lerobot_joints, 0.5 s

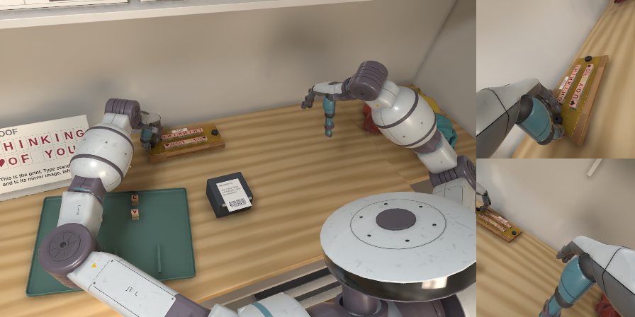R joints 107 55 -40 117 -116 101 -135, 720 -282 245, 0 0 -100, 100 0 0, 119, tips 21 -14 152, 30 130 154, 6 130 155. L joints 115 41 -73 73 85 -60 -9, 953 220 48, 0 -1 -100, -79 62 -1, 28, tips 22 -35 153, 35 -83 155, 9 -83 154. Torso joints 277. Base. Camera -13 418 1018, 60 -35 -72, -39 -91 12
{"right_j1.pos": 106.8, "right_j2.pos": 55.3, "right_j3.pos": -40.3, "right_j4.pos": 116.7, "right_j5.pos": -116.2, "right_j6.pos": 101.1, "right_j7.pos": -134.6, "right_grip.pos": 100, "right_thumb_x.pos": 21.3, "right_thumb_y.pos": -13.6, "right_thumb_z.pos": 151.9, "right_index_x.pos": 30.0, "right_index_y.pos": 129.6, "right_index_z.pos": 153.6, "right_middle_x.pos": 5.7, "right_middle_y.pos": 130.3, "right_middle_z.pos": 154.5, "left_j1.pos": 115.3, "left_j2.pos": 41.1, "left_j3.pos": -72.7, "left_j4.pos": 73.3, "left_j5.pos": 84.7, "left_j6.pos": -60.2, "left_j7.pos": -8.8, "left_grip.pos": 23, "left_thumb_x.pos": 22.1, "left_thumb_y.pos": -35.1, "left_thumb_z.pos": 153.1, "left_index_x.pos": 34.5, "left_index_y.pos": -83.2, "left_index_z.pos": 154.6, "left_middle_x.pos": 9.1, "left_middle_y.pos": -82.9, "left_middle_z.pos": 154.5, "t1.pos": 277.5, "forward.pos": 0.0, "left.pos": 0.0, "turn_left.pos": 0.0}

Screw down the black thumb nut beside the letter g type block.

{"right_j1.pos": 106.8, "right_j2.pos": 55.3, "right_j3.pos": -40.4, "right_j4.pos": 116.6, "right_j5.pos": -116.3, "right_j6.pos": 101.1, "right_j7.pos": -134.6, "right_grip.pos": 100, "right_thumb_x.pos": 21.2, "right_thumb_y.pos": -13.5, "right_thumb_z.pos": 151.9, "right_index_x.pos": 30.0, "right_index_y.pos": 129.5, "right_index_z.pos": 153.6, "right_middle_x.pos": 5.7, "right_middle_y.pos": 130.2, "right_middle_z.pos": 154.5, "left_j1.pos": 116.8, "left_j2.pos": 40.6, "left_j3.pos": -77.2, "left_j4.pos": 84.1, "left_j5.pos": 53.1, "left_j6.pos": -70.6, "left_j7.pos": 51.3, "left_grip.pos": 24, "left_thumb_x.pos": 21.2, "left_thumb_y.pos": -34.1, "left_thumb_z.pos": 153.1, "left_index_x.pos": 33.8, "left_index_y.pos": -82.7, "left_index_z.pos": 154.7, "left_middle_x.pos": 9.1, "left_middle_y.pos": -83.1, "left_middle_z.pos": 154.5, "t1.pos": 277.5, "forward.pos": 0.0, "left.pos": 0.0, "turn_left.pos": 0.0}
